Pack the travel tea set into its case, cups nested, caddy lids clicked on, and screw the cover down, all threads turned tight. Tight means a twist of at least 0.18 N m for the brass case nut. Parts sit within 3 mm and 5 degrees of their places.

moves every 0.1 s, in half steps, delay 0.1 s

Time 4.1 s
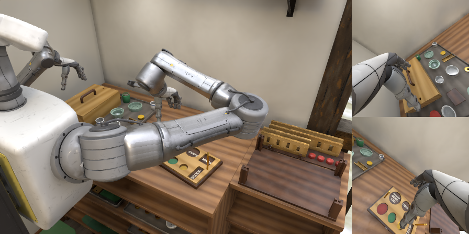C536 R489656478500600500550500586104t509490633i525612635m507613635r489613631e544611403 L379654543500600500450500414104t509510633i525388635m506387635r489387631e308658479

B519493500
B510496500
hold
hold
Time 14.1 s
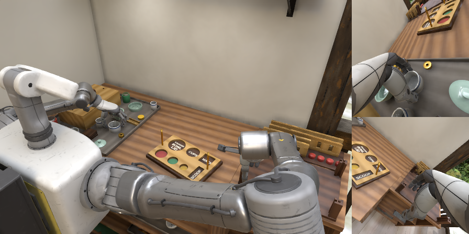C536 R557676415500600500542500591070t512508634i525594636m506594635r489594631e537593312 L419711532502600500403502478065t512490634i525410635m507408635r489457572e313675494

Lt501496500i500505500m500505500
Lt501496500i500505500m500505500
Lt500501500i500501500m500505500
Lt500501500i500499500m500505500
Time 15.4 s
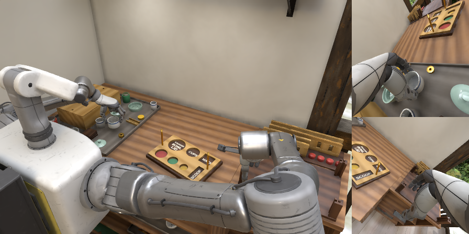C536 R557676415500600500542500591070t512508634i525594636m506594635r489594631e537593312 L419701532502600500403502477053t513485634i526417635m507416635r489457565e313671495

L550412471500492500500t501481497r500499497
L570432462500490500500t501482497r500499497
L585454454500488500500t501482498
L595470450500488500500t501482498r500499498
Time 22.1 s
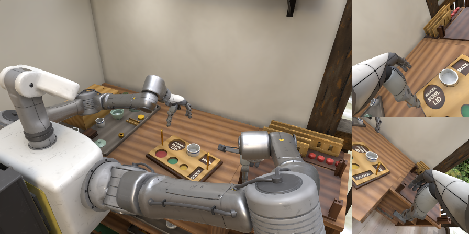C536 R557676415500600500542500591070t512508634i525594636m506594635r489594631e537593312 L499683504502600501422502438094t510504634i526394636m507394635r489457571e399662508

L430512591500504500500
L429510589500506500500
L429512589
L430510588500504500500
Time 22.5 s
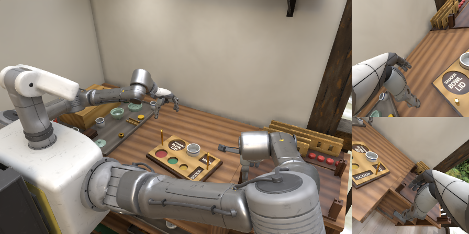C536 R557676415500600500542500591070t512508634i525594636m506594635r489594631e537592312 L485685523502600501420502440094t510504634i526394636m507394635r489457571e380662513

L430512588501504501500
L430512588501504501500
L429512589500504500500
L429510589500506500500
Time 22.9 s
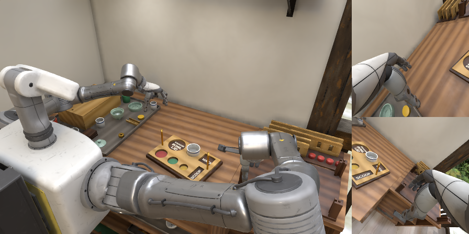C536 R557676415500600500542500591070t512508634i525594636m506594635r489594631e537592312 L470688542501600501418501443094t510504634i526394636m507394635r489457571e365662515

L429510589
L430512588501504499500
L430512588501504499500e463484501
L430512588500504500500
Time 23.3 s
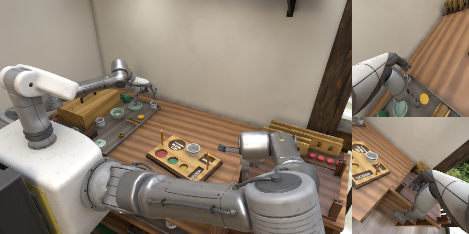C536 R557676415500600500542500591070t512508634i525594636m506594635r489594631e537592312 L456691561502600501416502446094t510504634i526394636m507394635r489457571e355660515

L429510589500504500500
L433518585501504499500
L448540566503504500500
L466558542
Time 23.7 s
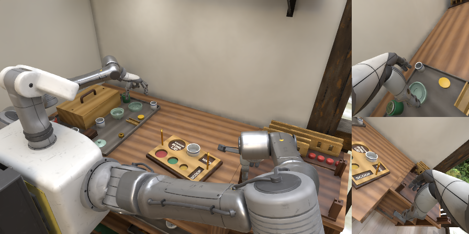C536 R557676415500600500542500591070t512508634i525594636m506594635r489594631e537593312 L442695579502600501414502449094t510504634i526394636m507394635r489457571e349657515

L483556520
L494538506500500500500
L497518497
hold
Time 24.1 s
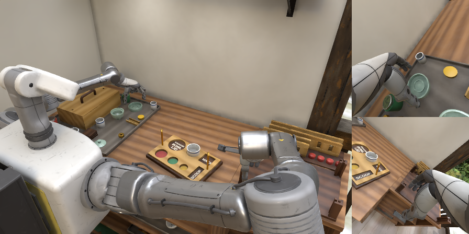C536 R557676415500600500542500591070t512508634i525594636m506594635r489594631e537593312 L439705583501600500414501450094t510504634i526394636m507394635r489457571e350661514

L499498499
hold
L499500499
L500506497
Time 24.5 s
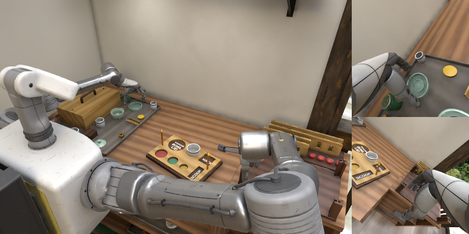C536 R557676415500600500542500591070t512508634i525594636m506594635r489594631e537593312 L439705583501600501414502450094t510504634i526394636m507394635r489457571e350661514

L498514496
L499524499
L499530499
L499528499
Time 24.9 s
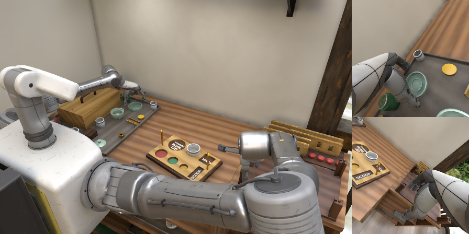C536 R557676415500600500542500591070t512508634i525594636m506594635r489594631e537593312 L439709583501600501414502450094t510504634i526394636m507394635r489457571e350663513

L497520497
hold
hold
L499498499
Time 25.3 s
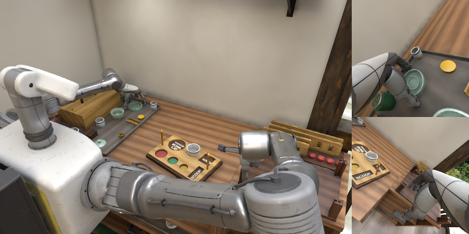C536 R557676415500600500542500591070t512508634i525594636m506594635r489594631e537593312 L439713583501600501414501450094t510504634i526394636m507394635r489457571e350665513

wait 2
L497498500
Lt500497500i500503500m500504500
Lt501496500i500505500m500506500
hold
Lt501496500i500504500m500505501
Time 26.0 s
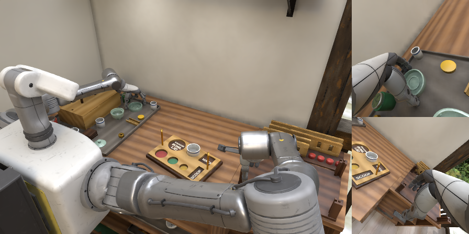C536 R557676415500600500542500591070t512508634i525594636m506594635r489594631e537593312 L439713583501600501414502450086t510501634i526398636m507399635r489457571e350665513

Lt501496500i500504500m500505500
Lt501496500i500504500m500505500
Lt501496500i500504500m500505500
Lt501496500i500504500m500505500
Lt500501500i500504500m501500500
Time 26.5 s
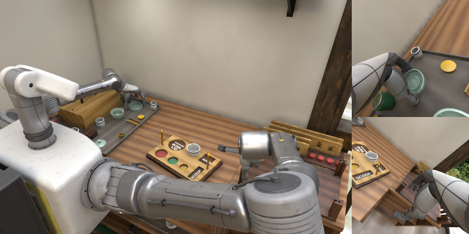C536 R557676415500600500542500591070t512508634i525594636m506594635r489594631e537593312 L439713583501600501414502450075t511496634i526404636m507405635r489457571e350665513

Li500505500m500499500
Lt500498500i499500500m500501500
Lt501490500i499502500m500504499r500500499
Lt501482500i499505500m500508499r500500497
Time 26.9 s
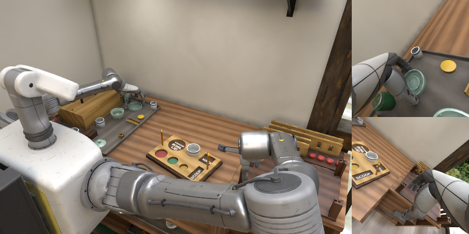C536 R557676415500600500542500591070t512508634i525594636m506594635r489594631e537593312 L439713583501600501414502450075t511497634i526406636m507405635r489457571e350665513

Lt501480500i500508500m500509499
L499490499t501482500r500500497
L499478499t501482499i499510500m500511499r500500497
L501460493t501482499r500500497
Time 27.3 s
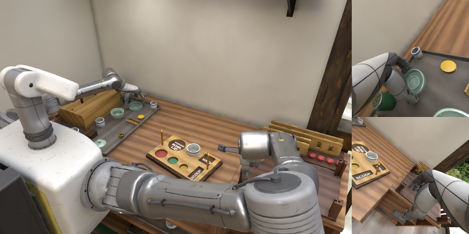C536 R557676415500600500542500591070t512508634i525594636m506594635r489594631e537593312 L439712583501600501414501450072t511494634i526406636m507405635r489457568e350665513

L507440484500498500500t501482499r500500497
L520434464500494500500t501481499m499510499r500499497
L540444438500490500500t501481499r500499497e500486503
L553458418500488500500t501481499r500499497e507496501
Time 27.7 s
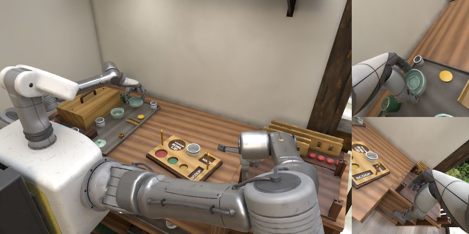C536 R557676415500600500542500591070t512508634i525594636m506594635r489594631e537593312 L442701578501600501415502447072t511494634i526406636m507406635r489456564e349661514

L559466409500486500500t500481499e517502502
L559470409500486500500t500481499i500509500r500499498e528510502
L559470409499486499500t500481499e538510503
L559468409499486499500t500481499r500498499
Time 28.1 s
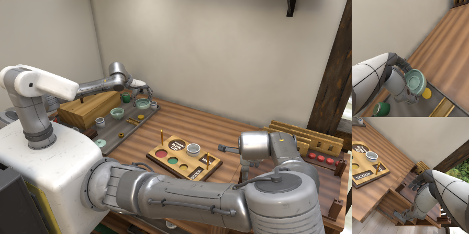C536 R557676415500600500542501591070t512508634i525594636m506594635r489594631e537593312 L455694560501600502421502439072t511494634i526406636m506406635r489455561e351661514

L557470408499486501500t500481499
L559470409499486501500t500481499
L559470409500486500500t500481499
L557468411500486500500t500481499
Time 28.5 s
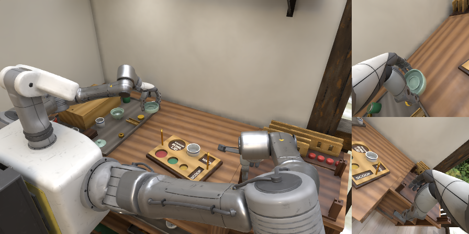C536 R557676415500600500542500591070t512508634i525594636m506594635r489594631e537593312 L467688541501600502428502430072t511494634i526407636m506406635r489453560e361663514

L559468409500486500500t500481499m500509499
L559468409497486500500t500481499
L556470410497486500500t500481499e589488491
L556474410500486500500t500481499e590486487
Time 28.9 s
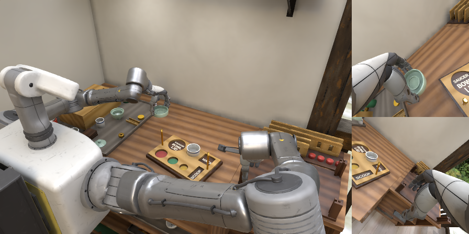C536 R557676415500600500542500591070t512508634i525594636m506594635r489594631e537593312 L480682522501600501436502423072t511494634i526407636m507406635r489453560e378663513

L559482409500486500500t499481499
L557502411500488500500t499481499
L553526418500488500500t499481499
L541554434500490500500t499481499
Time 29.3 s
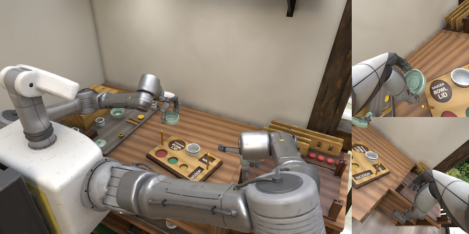C536 R557676415500600500542500591070t512508634i525594636m506594635r489594631e537592312 L493681503501600502444502417072t511494634i526407636m507406635r489453560e397662509

L529578453500494500500t499481499
L515588473500496500500t499481499e509544479
L504584487t499481499e495540485
L498566496t499481499e490532490
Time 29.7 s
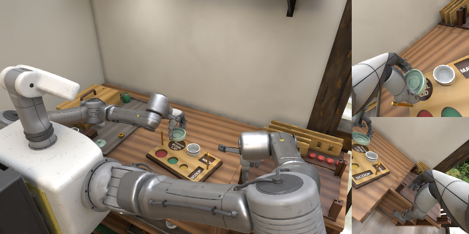C536 R557676415500600500542500591070t512508634i525594636m506594635r489594631e537593312 L498697495500600502448502414072t511494634i526407636m507406635r489453560e405670503

L497546497t499481499
L499524499t499481499
L497508500t499481499
L497500500t499481499
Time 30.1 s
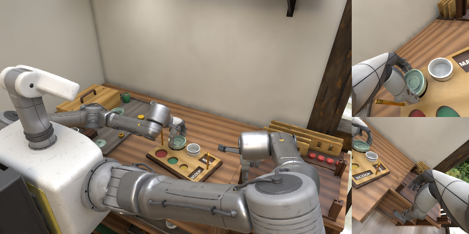C536 R557676415500600500542500591070t512508634i525594636m506594635r489594631e537593312 L499706494501600502448502414072t511494634i526407636m507406635r489453560e403675501

Lt499481499
Lt499481499
L496498499t499481499
L494502500t499481499
L494506500t499481499
L497508500t499481499
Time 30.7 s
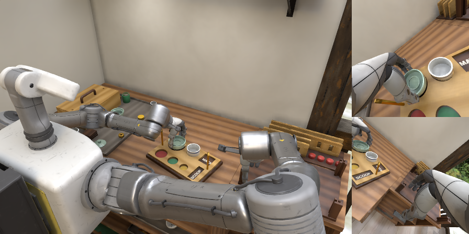C536 R557676415500600500542500591070t512508634i525594636m506594635r489594631e537593312 L498706494501600502448502415072t511494634i526407636m507406635r489453560e402676501

L497508500t499481499
L499508499t499481499
L497506497t499481499
Lt499481499
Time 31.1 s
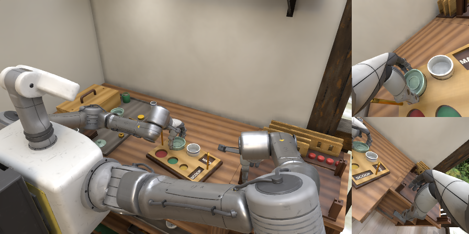C536 R557676415500600500542500591070t512508634i525594636m506594635r489594631e537593312 L498709495501600502448502415072t511494634i526407636m507406635r489453560e402677501

L497500500t499481499
Lt499481499m500509499
L497498500t498481499
Lt499491500i499504500m500505500
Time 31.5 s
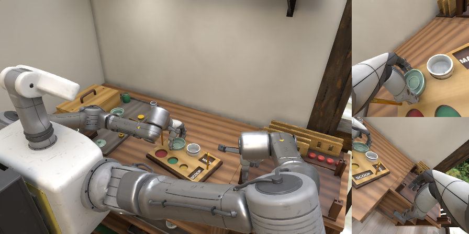C536 R557676415500600500542500591070t512508634i525594636m506594635r489594631e537593312 L498709494501600502448502415072t511494634i526407636m507406635r489453560e402677501

Lt500499500i499500500m499500500
Lt500501500i500499500m500499500
hold
Lt500501500i501499500m500499500
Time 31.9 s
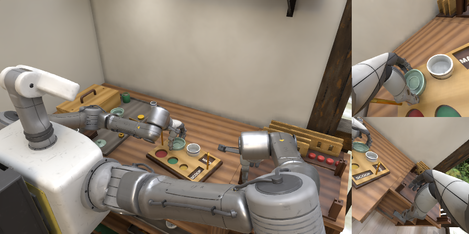C536 R557676415500600500542500591070t512508634i525594636m506594635r489594631e537593312 L498709494501600502448502415075t511496634i526405636m507405635r489453560e402677501

Li500499500m500499500
L499490499500502500500t499504500i500495500m500495500
L499480499t499506500i500492500m500492500r500502505
L496460499t499504500i500493500
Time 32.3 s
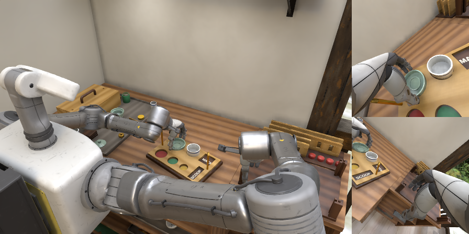C536 R557676415500600500542500591070t512508634i525594636m506594635r489594631e537593312 L498708494500600502447502415081t510499634i526402636m507401635r489453560e402677501

L494434500r500501506e512466511
L489414506r500501506e509454517
L482402513r500501505e503450520
L467406526r500501504e485436533
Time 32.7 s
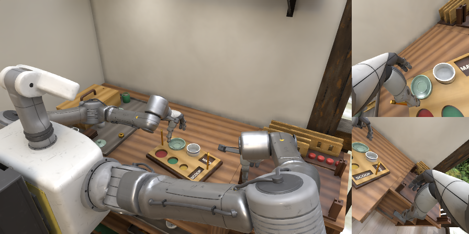C536 R557676415500600500542500591070t512508634i525594636m506594635r489594631e537593312 L497694495501600502447502415090t510502634i526396636m507396635r489456568e403671503

L450416538e455408551
L432436551e428412553
R496496499501500499500 L421456560e416448539
L415476566e409482526
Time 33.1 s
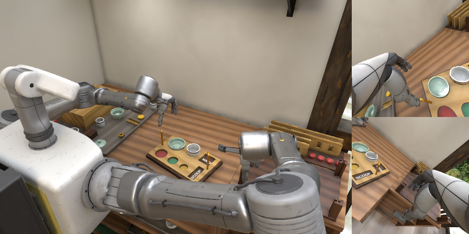C536 R557676415500600500542500591070t512508634i525594636m506594635r489594631e537593312 L486679504501600502447502415090t510502634i526396636m507396635r489456571e394655512

L414492567e404494519
L414502567e401500514
L414504567500498500500e401500508
L412504569
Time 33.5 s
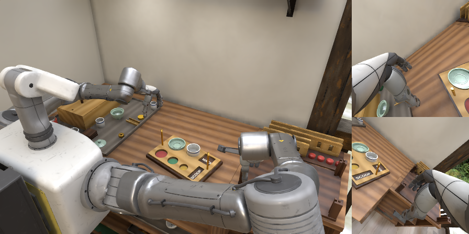C536 R557676415500600500542500591070t512508634i525594636m506594635r489594631e536592312 L469677518501600502447502415090t510502634i526396636m507396635r489456571e374653517

L414506567
L414506567
L414506567
L412506569e415504482
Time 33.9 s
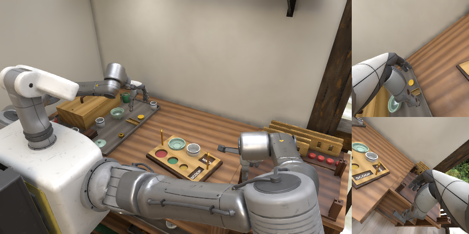C536 R557676415500600500542500591070t512508634i525594636m506594635r489594631e536592312 L451679533501600501448502415090t510502634i526396636m507396635r489456571e353652516

L414506567
L414506567
L412506566
L417516564
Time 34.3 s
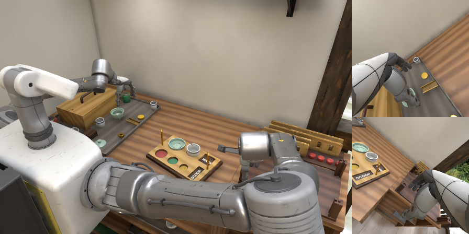C536 R557676415500600500542500591070t512508634i525594636m506594635r489594631e536592312 L433680547501600501448501415090t510502634i526396636m507396635r489456571e335652512

L426536557
L443558542
L465574525
L485570510
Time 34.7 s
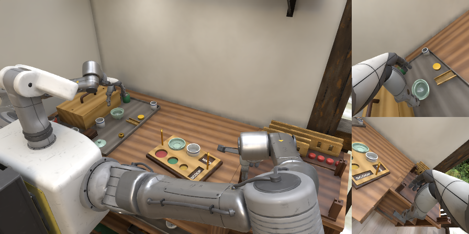C536 R556676415500600500542500591070t512508634i525594636m506594635r489594631e537592312 L420689558501600501448501415090t510502634i526396636m507396635r489456571e323652507

L496550502
L499526499
L500510497
hold
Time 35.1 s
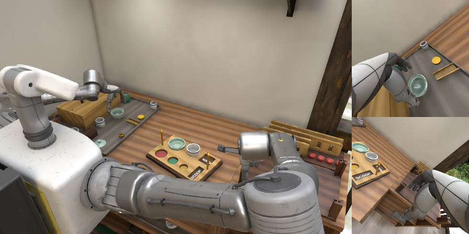C536 R557676415500600500542500591070t512508634i525594636m506594635r489594631e537592312 L419699559501600501448502415090t510502634i526396636m507396635r489456571e322658505

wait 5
L500498497
hold
hold
hold
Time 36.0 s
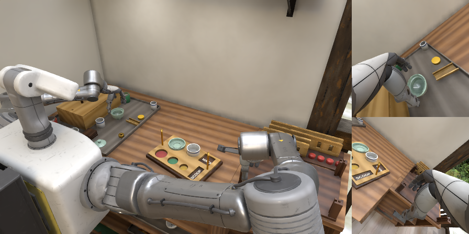C536 R557676415500600500542500591070t512508634i525594636m506594635r489594631e536592312 L419699559501600501448502415090t510502634i526396636m507396635r489456571e322658505

L497506500
L497516500t500495501i499502500m500503500r500500499
L496528499t500499500i499500500m500501500r500501500e500510497
L497532500t500497500i500501500m500501500
L499528499t500492500i500504500m500504500r500500499
